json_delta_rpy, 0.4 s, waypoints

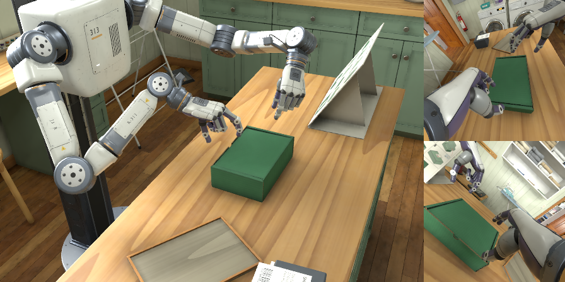R 532 -38 954, 37 8 -93, 90 20 38, 81, tips 15 -1 125, 24 95 127, 6 95 125, -10 40 66, -21 39 59. L 624 143 961, -30 -15 -94, -44 90 0, 31, tips 15 -15 124, 15 -78 126, 6 -44 74, -10 -40 66, -22 -39 59. Base. Camera 996 -985 1624, -39 74 -55, 89 45 -3

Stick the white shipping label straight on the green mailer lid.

{"right": {"position": {"x": 43.0, "y": -111.4, "z": 4.3}, "rotation": {"roll": 2.4, "pitch": -11.8, "yaw": -2.2}, "grip": 0.48, "thumb": {"thumb_x": 0.0, "thumb_y": 19.4, "thumb_z": -0.1}, "index": {"index_x": 0.0, "index_y": -16.0, "index_z": -1.4}, "middle": {"middle_x": 0.0, "middle_y": -19.4, "middle_z": 0.1}, "ring": {"ring_x": -0.1, "ring_y": 0.1, "ring_z": -0.7}, "little": {"little_x": 0.4, "little_y": 0.0, "little_z": 0.0}}, "left": {"position": {"x": 0.0, "y": -1.9, "z": 0.1}, "rotation": {"roll": 0.1, "pitch": 0.0, "yaw": 0.0}, "thumb": {"thumb_x": 0.0, "thumb_y": 0.7, "thumb_z": 0.2}, "index": {"index_x": 0.0, "index_y": -0.3, "index_z": -0.1}, "middle": {"middle_x": 0.0, "middle_y": 0.0, "middle_z": 0.1}, "ring": {"ring_x": 0.0, "ring_y": 0.0, "ring_z": 0.1}, "little": {"little_x": 0.1, "little_y": 0.0, "little_z": 0.1}}, "base": {"forward": 0.0, "left": -0.1, "turn_left": 0.0}}
